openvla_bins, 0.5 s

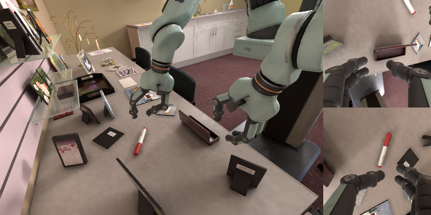R -42 23 576, -20 81 55, -98 -13 -17, 29, tips 0 7 165, 15 59 178, -15 59 178. L 200 56 463, -12 58 81, -50 -74 45, 46, tips 0 35 176, 15 -33 178, -15 -33 178. Camera 434, -9 -82 -56

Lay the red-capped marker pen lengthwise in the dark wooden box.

132 152 122 129 163 159 49 128 128 128 128 128 128 128 128 128 127 132 134 131 127 129 76 128 128 128 128 128 128 128 128 128
